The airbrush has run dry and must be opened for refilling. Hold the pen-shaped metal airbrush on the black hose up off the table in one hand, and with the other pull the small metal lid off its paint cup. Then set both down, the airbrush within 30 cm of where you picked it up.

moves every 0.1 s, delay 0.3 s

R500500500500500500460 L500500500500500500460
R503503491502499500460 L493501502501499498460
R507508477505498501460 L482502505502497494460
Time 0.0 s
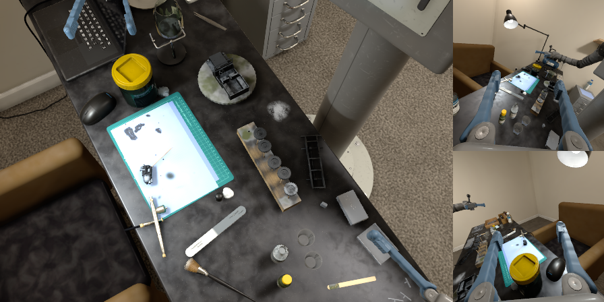C567 R430676398504507400400505496124e500667506 L548667272420507560558485580124e667658283

R512514460509497502500 L471503509504495489500
R516518448511497503500 L463504511505493486460
R519520441513496503460 L460505512505492485460
R520521437514496503460 L458506512505491484460
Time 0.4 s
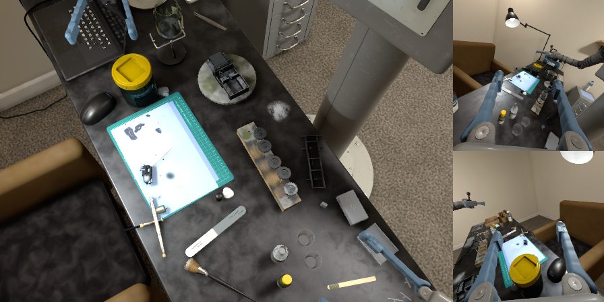C567 R431677396505509401400505495124e498667505 L546667272420508559557482580113e667658282

R519521437515496503460 L458506512505491484473
R519522437515496504473 L458505513506491484500
R519522437514496504500 L459505513506491484500
R519522437514496504500 L459505512506491484500
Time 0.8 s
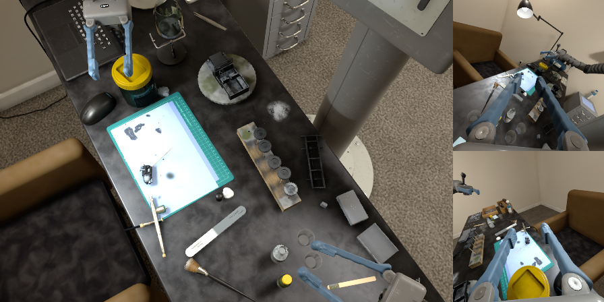C567 R438684374510525404401502490044e489664500 L532669277417521552545467583030e661658280

R520522437514496503500 L459505512505491484500
R519523437515496504500 L459505512505492484500
R519525438515496504500e480512436 L459505512505492484500
R519527438514496504500 L459505512506491484500
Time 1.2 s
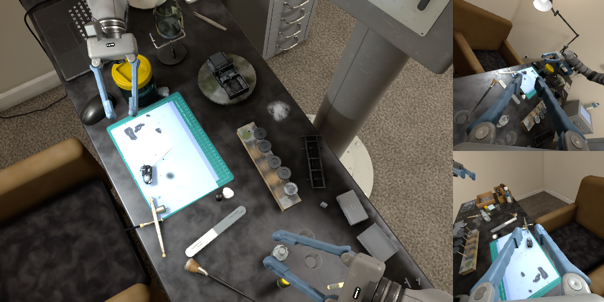C567 R444692352514540410401500485030e477662487 L517671281418533546529454584030e652656276

R519530440514496503500 L459505513505491484500
R518533441513496503500 L460505513505491484500
R517537444513496503500 L459506513505492483500
R516541447512496503500 L459506513505492483500
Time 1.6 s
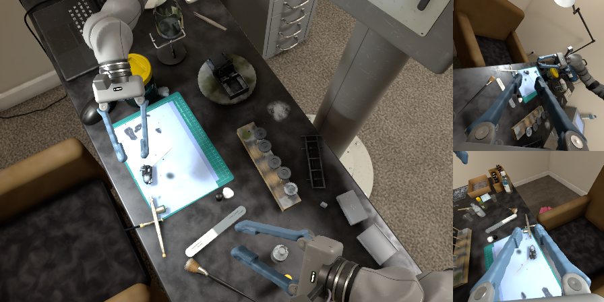C567 R451701331517555418402500480030e469665466 L503672286421545542512445582030e639653272

R515541452511497503500 L459505513505492484500
R513538458510498503500 L461505512505492485500
R510527470508498503500 L470503510504493488500
R505515484 L483502506
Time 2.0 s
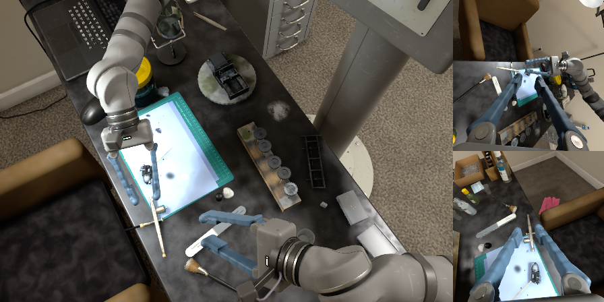C567 R456714312519567428403500474030e467668442 L489675290427557538493439579030e622649270

hold
L499500500
hold
hold
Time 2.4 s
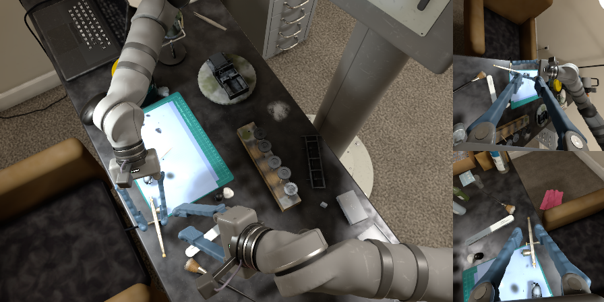C567 R459722302519573434404500472030e469669426 L480676293432564536480437575030e607645271

R501511498
R501521496
R502528495
R501528495500501500500
R500524496
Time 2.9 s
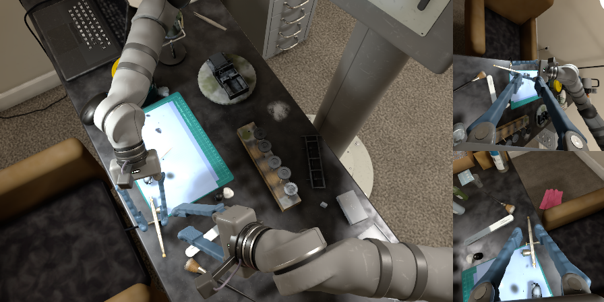C567 R459723302519573435404500472030e469669425 L480676293432565535479437575030e607644271

R500518497
R500511498
hold
hold
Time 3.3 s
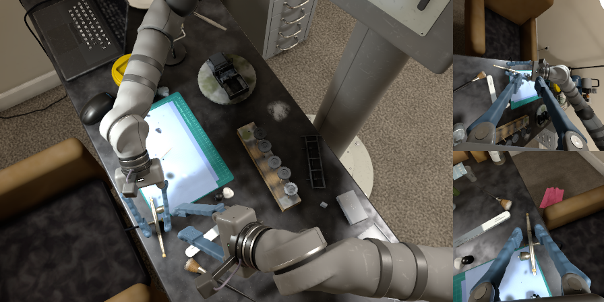C567 R460732300519573435404500473030e473672422 L480676293432565535479437575030e607644271

hold
R501503499500500500490
R501503499500500500490
R501503499500500500490
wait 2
R501503500500500500479
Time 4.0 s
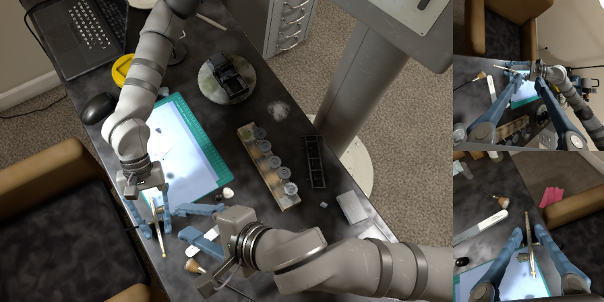C567 R460735300518573434404500473030e473673421 L480675293432565535480437575030e607644271

hold
hold
hold
hold
hold
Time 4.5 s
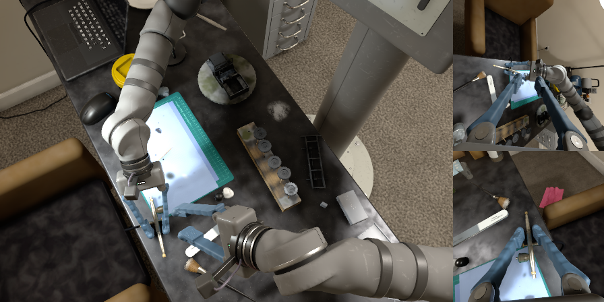C567 R460735300518573434404500473020e473673421 L480676293432565535479437575030e607644271

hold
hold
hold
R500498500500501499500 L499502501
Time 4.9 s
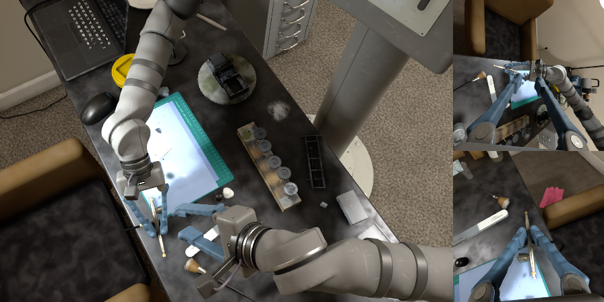C567 R460735300518573434404500473009e474673421 L480676293432565535480437575030e607644271

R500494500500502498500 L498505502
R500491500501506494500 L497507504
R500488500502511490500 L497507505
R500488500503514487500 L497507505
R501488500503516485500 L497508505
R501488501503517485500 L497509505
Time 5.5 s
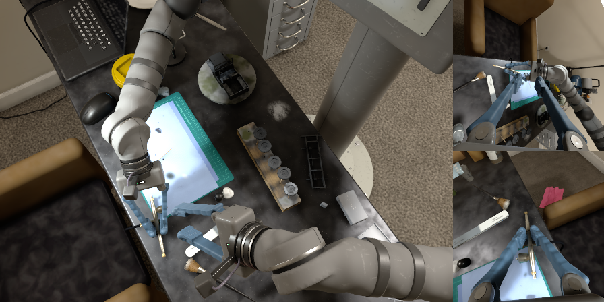C567 R460734300519573434403502475009e473673422 L479677294432565535479437575030e606645272

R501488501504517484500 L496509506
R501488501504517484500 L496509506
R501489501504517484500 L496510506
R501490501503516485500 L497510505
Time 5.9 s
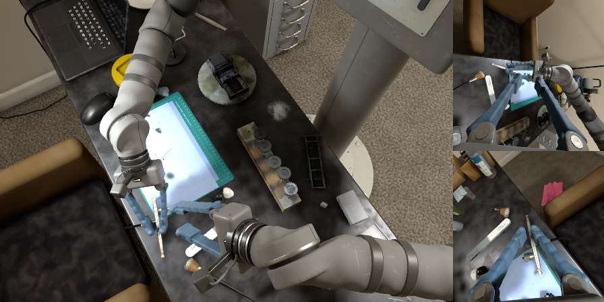C567 R460730300519572433402517491011e473673423 L479679295432565535480437575030e605646272

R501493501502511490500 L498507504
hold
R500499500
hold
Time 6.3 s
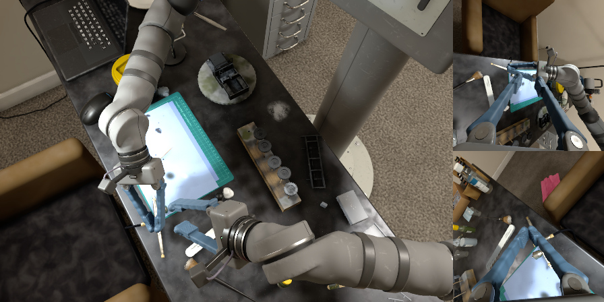C567 R460726301519572433408537514000e473673424 L477683298432565535480437575030e604648273

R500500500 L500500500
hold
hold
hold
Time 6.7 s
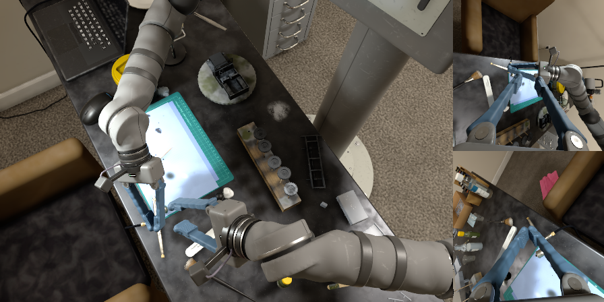C567 R460725301518571432411541519000e473673424 L477684298432565535479437575030e604649274

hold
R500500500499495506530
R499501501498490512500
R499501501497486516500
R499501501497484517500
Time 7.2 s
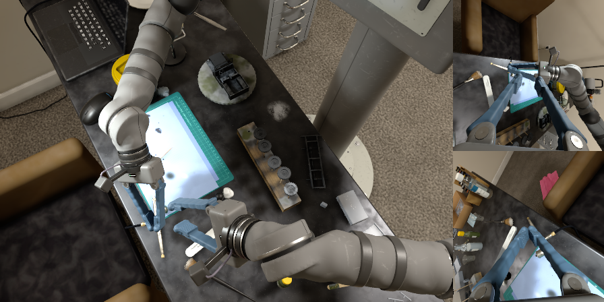C567 R460725301518571432411541518000e473673425 L477684298432565535480437575030e604649274

R499501501497484518500
R499501501497484518500
R499501502497484518500
R499501501497485516500
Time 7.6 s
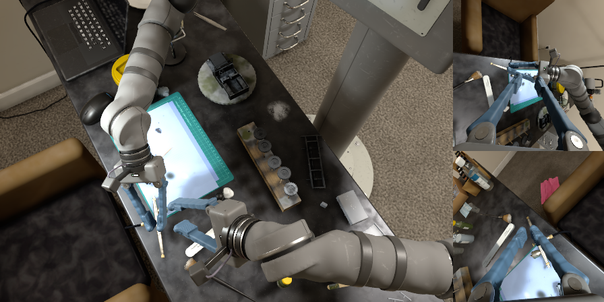C567 R460725301516572433404526505020e472672425 L477684298432565535480437575030e604649274

R500501501498489511500
R500500500
hold
hold
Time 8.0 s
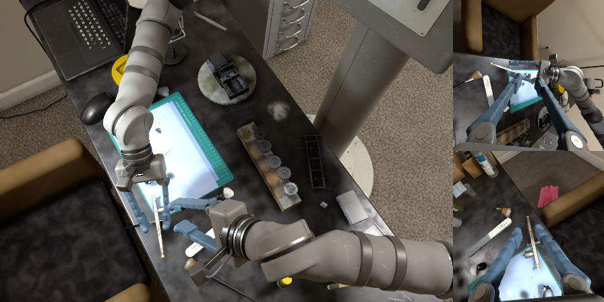C567 R460725301514573433401508488030e470671426 L477684298432565535480437575030e604649274

hold
R500512498
R500524496500499500500
R501529496
R500525497500499501500
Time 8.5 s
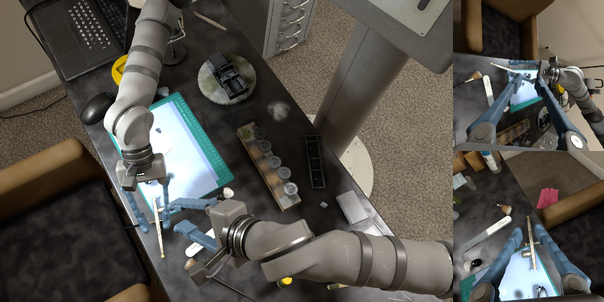C567 R460726301514573433402500481030e470670426 L477684298432565535480437575030e604649274

R500516498
hold
R500503500500500500500
hold
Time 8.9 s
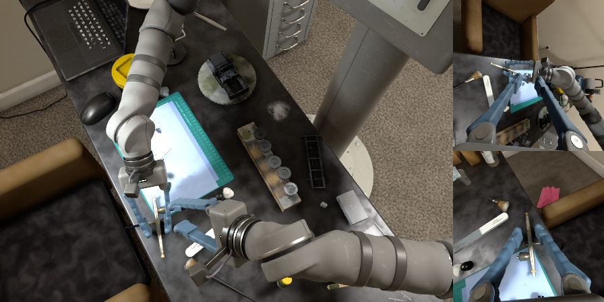C567 R460733300514573433402500479030e473673423 L477684298432565535479437575030e604649274

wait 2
R500503500500500500490
R500503500500500500490
R500503500500500500490
hold
R500503500500500500490
R500503500500500500490
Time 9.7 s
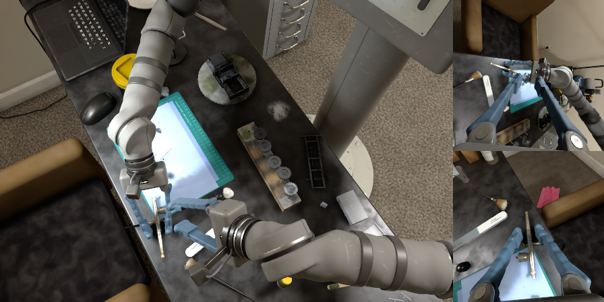C567 R460735300514573433402500479030e473673423 L477684298432565535480437575030e604649274

R501502500500500500493
R500502500500500500494
R500502500500500500495
R500502500500500500495
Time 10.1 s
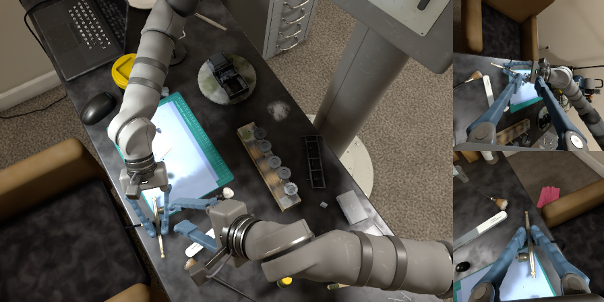C567 R460735300514573433402500479011e473673423 L477684298432565535479437575030e604649274

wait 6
R500499500 L499501501
R500495500500502498500 L499503501
R500491500501506494500 L498504502
R500488500502510490500 L498504503
R500488500503513487500 L498504503
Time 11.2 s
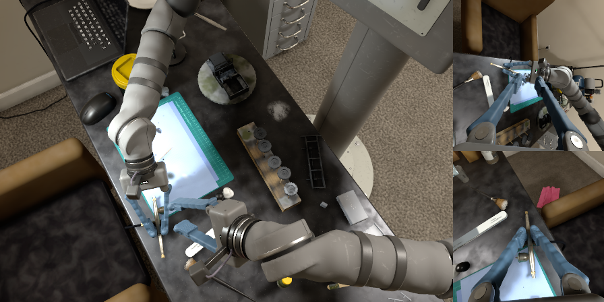C567 R460735300514573433402500479009e473673423 L477684298432565535480437575030e604649274

R500488500503515486500 L498505503
R501488500503516485500 L498505503
R501488501503516484500 L498505503
R501488501503516484500 L498505503
